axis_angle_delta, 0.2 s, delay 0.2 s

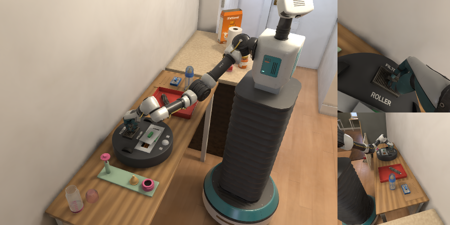R 568 -543 103, 1 -6 -100, 18 -98 6, 0, tips 15 36 124, 16 57 125, 6 44 67, -10 40 59, -21 40 53. Base. Camera 1420 232 1126, -66 -42 -62, -54 84 1

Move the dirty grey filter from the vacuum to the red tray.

position: 0.0 0.0 2.1; thumb: 0.4 2.9 -1.4; index: 0.6 -2.8 -1.5; middle: 0.0 0.1 -0.3; ring: 0.0 0.1 -0.3; little: 0.0 0.1 -0.2
base: 0.0 0.0 0.0
